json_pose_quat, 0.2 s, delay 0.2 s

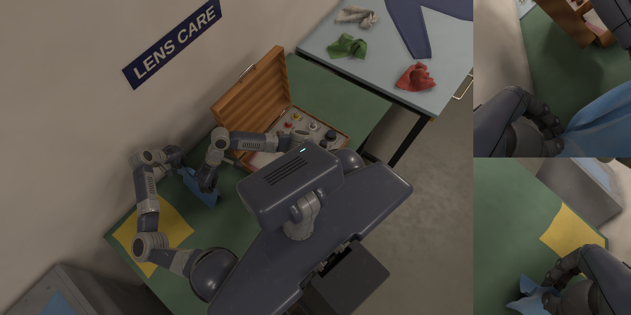R 435 46 100, 0 0 -100, -18 98 0, 0, tips 16 43 122, 23 56 124, 6 56 124, -10 43 56, -22 41 51. L 603 85 100, 1 0 -100, -24 97 0, 0, tips 16 -39 124, 23 -54 125, 7 -54 125, -10 -43 56, -22 -42 51. Base. Camera -81 170 1224, 43 -22 -87, -61 -78 -11
{"right": {"position": [0.435, 0.046, 0.100], "rotation": [0.000, 0.091, -0.996, 0.000], "gripper": 0.000, "thumb": [0.016, 0.043, 0.122], "index": [0.023, 0.056, 0.124], "middle": [0.006, 0.056, 0.124], "ring": [-0.010, 0.043, 0.056], "little": [-0.022, 0.041, 0.051]}, "left": {"position": [0.603, 0.085, 0.100], "rotation": [0.002, -0.120, 0.993, -0.001], "gripper": 0.000, "thumb": [0.016, -0.039, 0.124], "index": [0.023, -0.054, 0.125], "middle": [0.007, -0.054, 0.125], "ring": [-0.010, -0.043, 0.056], "little": [-0.022, -0.042, 0.051]}, "base": [0.000, 0.000, 0.000]}

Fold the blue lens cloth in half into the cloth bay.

{"right": {"position": [0.407, 0.039, 0.122], "rotation": [0.001, 0.091, -0.996, 0.000], "thumb": [0.016, 0.046, 0.121], "index": [0.023, 0.054, 0.124], "middle": [0.006, 0.054, 0.123], "ring": [-0.010, 0.043, 0.057]}, "left": {"position": [0.576, 0.075, 0.123], "rotation": [-0.001, -0.110, 0.994, -0.003], "thumb": [0.016, -0.048, 0.121], "index": [0.022, -0.049, 0.124], "middle": [0.006, -0.049, 0.123], "ring": [-0.011, -0.043, 0.056], "little": [-0.021, -0.042, 0.051]}}
